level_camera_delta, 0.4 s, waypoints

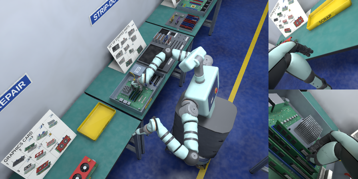R -84 1473 1096, 0 100 0, -87 0 49, 0, tips 13 34 104, 18 45 105, 4 45 105. L -40 1399 633, 0 100 0, 100 0 3, 81, tips 13 10 103, 18 -89 104, 3 -90 105. Base. Camera 1511, -5 80 59, 100 6 0

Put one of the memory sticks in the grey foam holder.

R499492500501501500500t502519492i499487495m500492497 L500500501500501501500 B500499501
